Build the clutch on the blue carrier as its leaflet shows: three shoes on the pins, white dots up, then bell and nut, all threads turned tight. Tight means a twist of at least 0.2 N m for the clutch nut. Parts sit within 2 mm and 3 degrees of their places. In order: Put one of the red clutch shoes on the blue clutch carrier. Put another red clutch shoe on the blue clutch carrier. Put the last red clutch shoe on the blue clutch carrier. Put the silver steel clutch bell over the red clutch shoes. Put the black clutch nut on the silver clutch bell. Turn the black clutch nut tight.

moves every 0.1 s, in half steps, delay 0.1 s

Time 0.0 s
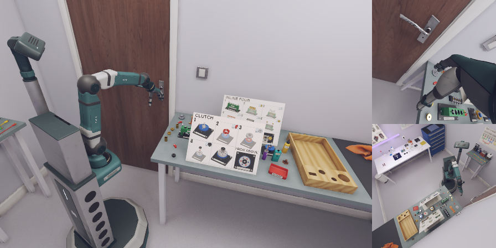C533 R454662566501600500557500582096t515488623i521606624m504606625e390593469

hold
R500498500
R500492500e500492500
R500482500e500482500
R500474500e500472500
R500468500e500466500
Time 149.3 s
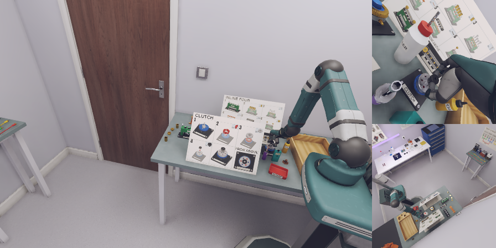C533 R651695502508600506496495600010t517529607i518565609m506545563e651557453

Rt499496500i500502500
Rt499495501i500503500
Rt500497499i500502499
Rt500499499
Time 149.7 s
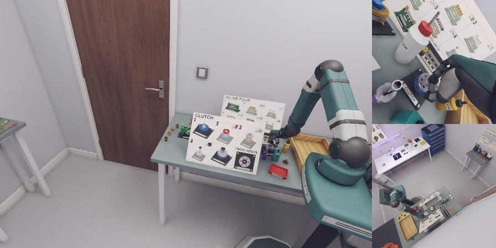C533 R651695502508600506496495600016t517525607i518568609m506545563e651557453

hold
R500498500
R500486500
R500474503t501504501i500495500m500499511
R512478514498508503500
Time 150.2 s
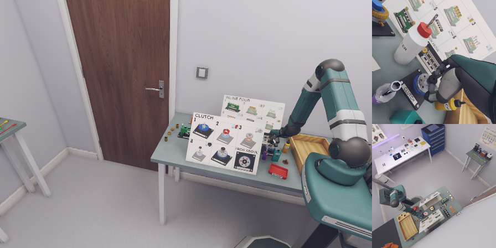C533 R651692502508600506496495600015t517525606i518567608m506544566e651555451

R524490524495516509500t501504500i500495500
R530500530494520511500t500503500i500495500m500500503
R531508529494518511500i501495500
R519522518495512506500t500502500i501495500
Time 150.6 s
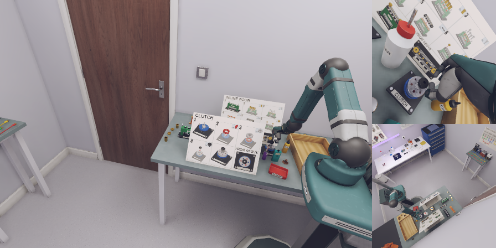C533 R656691507502600501507498600007t517530607i518562608m506543574e653555451

R507530508t500503500i500495500
R492522514500498500500t500504500i500495500
R482508514t500504500i500495500
R483500477500496500500t500504500i501495500
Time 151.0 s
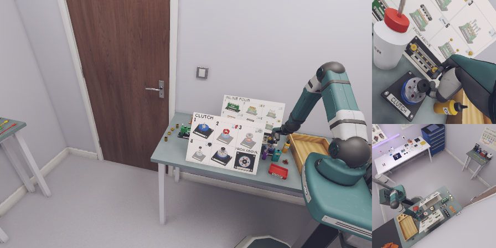C533 R656696510500600500510500600001t517533607i519556608m506543574e654559454

R487498439i501496499
R491500417t503503500
R494500420t505501501
R505502461500502500500t503504500i501494496
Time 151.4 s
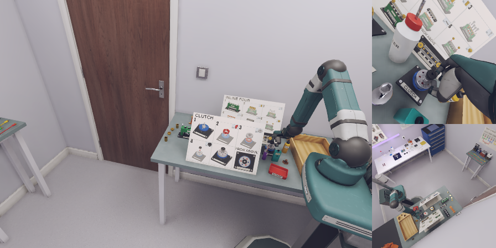C533 R654697497500600500509500600000t517538607i518560612m506543574e653557452

R517496518500504500500t500505500
R517496566t500502499i501494497
R515500588t501504496i502492496m500500497
R498500564501498498500t502508494i502489494
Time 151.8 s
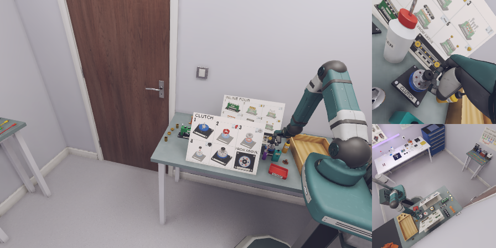C533 R656696505500600500511501599000t517541606i519553608m506543574e655558453

R482498524503494500500t502509494i502490494m500500497
R478498473t501508496i501492495m500500497
R486500433t502503498i501497498m500500497
R490500411t504499500i501499499m500500497
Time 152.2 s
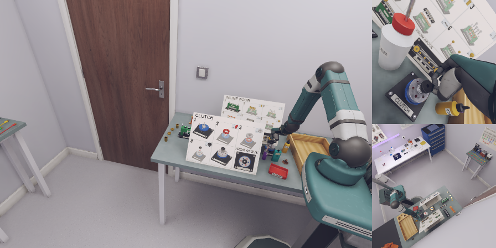C533 R654696505500600500508500600000t512543605i519551607m506543569e653558453

R495500415t505501499i501497498m500500497
R504504452496502499500t506504498i503486493
R515504509498504499500t503508495i505476486m500501498
R514500564i501484490m500501498
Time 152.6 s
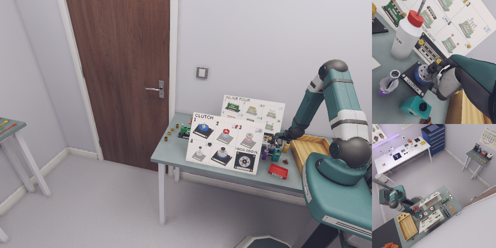C533 R656696498499600500512500599000t518544604i523553609m506544566e655557452

R505496585i499488492m500501498
R497498563501496498500t502509496m500501498
R486498525501494498500i502490494
R484498472m500500499
